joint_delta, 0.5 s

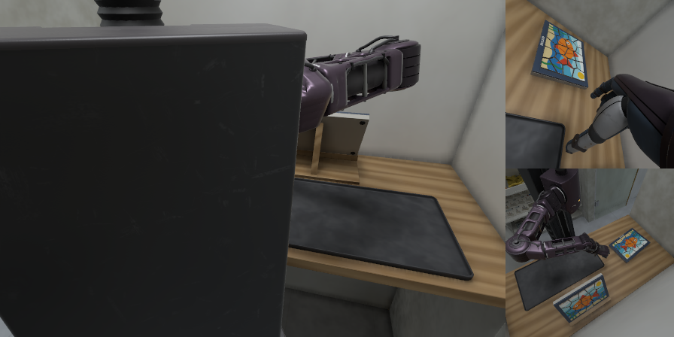R joints 113 76 -122 126 78 -42 18, 429 -211 976, 1 2 -100, 80 61 2, 52, tips 13 -4 105, 12 83 105, 6 37 62, -8 34 55, -18 33 50. Torso joints 667. Base. Camera -325 -34 1307, 83 -23 -50, -27 -96 0

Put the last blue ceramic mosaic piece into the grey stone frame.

done
